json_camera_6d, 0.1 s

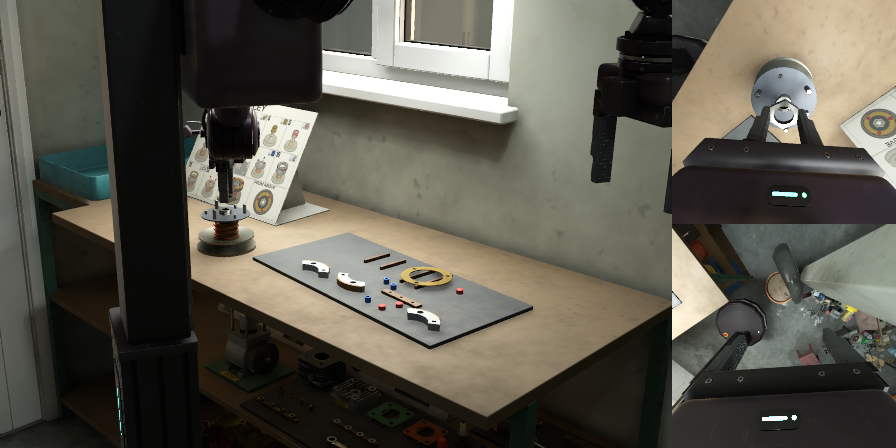R 314 -41 889, 0 95 31, 33 30 -90, 110. L -249 -67 1930, 0 95 31, 10 -31 95, 38. Base. Camera 1466, 0 -95 -31
{"right": {"position": [0.314, -0.041, 0.889], "rotation": [0.945, -0.099, 0.313, 0.328, 0.296, -0.897], "gripper": 0.110}, "left": {"position": [-0.249, -0.067, 1.930], "rotation": [-0.995, -0.030, 0.094, 0.098, -0.306, 0.947], "gripper": 0.038}, "base": [0.000, 0.000, 0.000]}

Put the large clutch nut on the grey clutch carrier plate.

{"right": {"position": [0.315, -0.040, 0.889], "rotation": [0.945, -0.099, 0.313, 0.328, 0.296, -0.897], "gripper": 0.110}, "left": {"position": [-0.252, -0.057, 1.934], "rotation": [-0.996, -0.026, 0.081, 0.085, -0.309, 0.947], "gripper": 0.028}, "base": [0.000, 0.000, 0.000]}
